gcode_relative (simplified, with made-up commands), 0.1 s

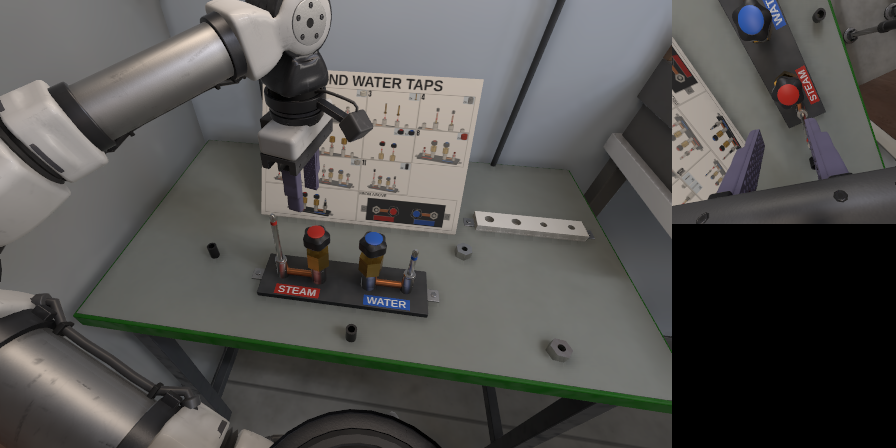R 606 112 205, 0 0 -100, -97 23 0, 42. Base. Head 8 46. Camera 250 12 516, 69 10 -72, 15 -99 0

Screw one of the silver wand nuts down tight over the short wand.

G91 G1 X6.7 Y-23.3 Z-3.9 A0.1 B0.0 C0.9 S46.5
